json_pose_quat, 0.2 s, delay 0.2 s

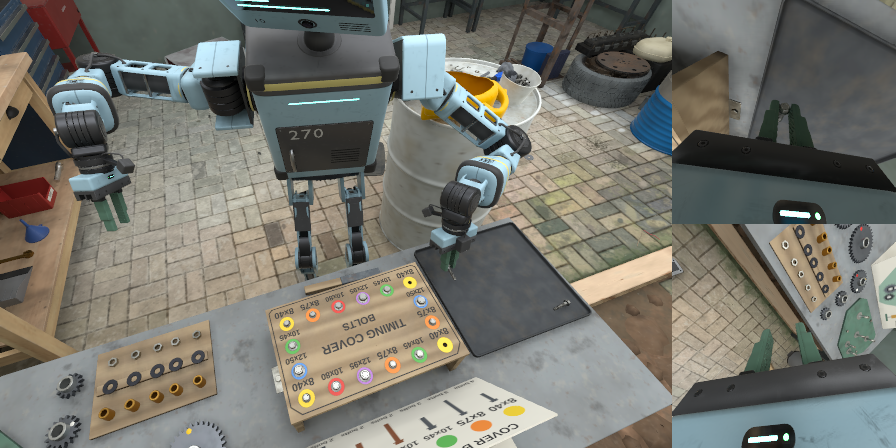R 344 -498 267, 43 0 -90, 89 -16 42, 33. L 421 299 68, 26 1 -96, -34 93 -9, 15. Base. Camera 886 -35 838, -64 5 -77, 10 99 -2
{"right": {"position": [0.344, -0.498, 0.267], "rotation": [0.140, 0.744, 0.632, 0.168], "gripper": 0.033}, "left": {"position": [0.421, 0.299, 0.068], "rotation": [0.132, -0.180, 0.975, -0.020], "gripper": 0.015}, "base": [0.000, 0.000, 0.000]}

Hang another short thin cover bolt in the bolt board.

{"left": {"position": [0.427, 0.286, 0.107], "rotation": [0.027, -0.263, 0.961, -0.078], "gripper": 0.000}}
